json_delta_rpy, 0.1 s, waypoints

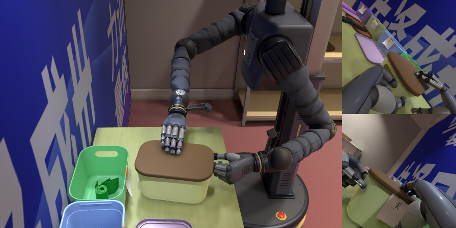R 410 409 88, 10 69 -72, 9 71 70, 96, tips 15 -10 123, 21 108 123, 4 109 124, -13 106 121, -28 103 103. L 317 439 86, 87 -49 -10, -49 -87 -1, 0, tips 15 -34 124, 16 -55 125, 7 -45 63, -10 -42 56, -22 -42 51. Camera 454 1259 814, -2 -83 -56, -100 2 1

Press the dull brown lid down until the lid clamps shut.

{"right": {"position": {"x": 1.1, "y": -0.2, "z": -12.2}, "rotation": {"roll": -1.6, "pitch": 0.4, "yaw": -0.2}, "grip": 0.91, "thumb": {"thumb_x": 0.1, "thumb_y": -0.2, "thumb_z": -0.5}, "index": {"index_x": -0.1, "index_y": -16.2, "index_z": 4.7}, "middle": {"middle_x": 0.0, "middle_y": -18.6, "middle_z": 2.5}, "ring": {"ring_x": 0.9, "ring_y": -7.1, "ring_z": 1.7}, "little": {"little_x": 0.0, "little_y": 0.1, "little_z": 0.0}}, "left": {"position": {"x": 1.3, "y": 2.6, "z": -0.6}, "rotation": {"roll": -0.1, "pitch": 0.1, "yaw": 0.2}, "thumb": {"thumb_x": 2.2, "thumb_y": -10.4, "thumb_z": -2.7}, "index": {"index_x": 0.6, "index_y": 7.0, "index_z": -2.2}, "middle": {"middle_x": 0.0, "middle_y": 0.0, "middle_z": -0.2}, "ring": {"ring_x": -0.2, "ring_y": -0.2, "ring_z": -0.1}, "little": {"little_x": 0.4, "little_y": 0.0, "little_z": -0.2}}}
